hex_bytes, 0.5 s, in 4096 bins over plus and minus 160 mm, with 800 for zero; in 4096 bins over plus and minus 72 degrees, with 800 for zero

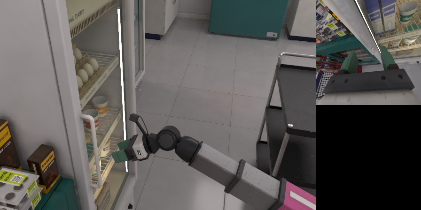R -117 737 802, -91 42 7, 17 21 96, 60. Camera 1821, 1 56 83, 100 -2 0

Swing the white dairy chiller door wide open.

7957CD82B7A68206EA5C9
